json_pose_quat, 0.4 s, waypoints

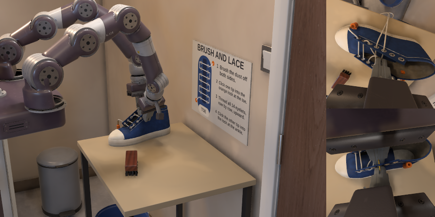R 504 -54 107, 11 57 -81, 99 -2 12, 2. L 505 -13 116, -1 -13 -99, 100 -2 0, 2. Base. Camera -353 -1557 782, 50 80 -35, 85 -53 -1
{"right": {"position": [0.504, -0.054, 0.107], "rotation": [0.171, -0.668, -0.677, -0.256], "gripper": 0.002}, "left": {"position": [0.505, -0.013, 0.116], "rotation": [0.046, 0.714, 0.697, -0.049], "gripper": 0.002}, "base": [0.000, 0.000, 0.000]}

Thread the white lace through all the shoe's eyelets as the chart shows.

{"right": {"gripper": 0.000}, "left": {"rotation": [0.049, 0.714, 0.697, -0.051], "gripper": 0.017}}
